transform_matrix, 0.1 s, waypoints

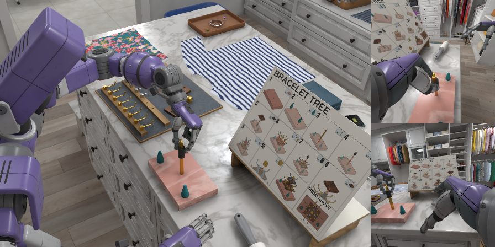R 474 -220 1041, 20 74 -64, 91 11 41, 96, tips 15 -12 123, 21 106 124, 4 106 125, -13 107 122. L 511 76 1043, -28 -36 -89, -81 59 2, 8, tips 15 -31 124, 15 -61 125, 7 -45 63, -10 -42 56. Base. Camera 388 -826 1904, 11 76 -64, 99 -15 0
right matrix: -0.374 0.907 0.195 0.474 0.658 0.111 0.744 -0.220 0.653 0.407 -0.639 1.041; gripper: 0.096; thumb: 0.015 -0.012 0.123; index: 0.021 0.106 0.124; middle: 0.004 0.106 0.125; ring: -0.013 0.107 0.122
left matrix: -0.520 -0.806 -0.284 0.511 -0.722 0.592 -0.359 0.076 0.457 0.019 -0.889 1.043; gripper: 0.008; thumb: 0.015 -0.031 0.124; index: 0.015 -0.061 0.125; middle: 0.007 -0.045 0.063; ring: -0.010 -0.042 0.056
base: 0.000 0.000 0.000

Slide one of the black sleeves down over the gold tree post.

right matrix: -0.368 0.908 0.199 0.474 0.670 0.110 0.735 -0.221 0.645 0.404 -0.649 1.041
left matrix: -0.510 -0.815 -0.277 0.512 -0.730 0.580 -0.363 0.076 0.456 0.017 -0.890 1.009; gripper: 0.000; thumb: 0.018 -0.051 0.117; index: 0.018 -0.042 0.118; ring: -0.010 -0.041 0.057
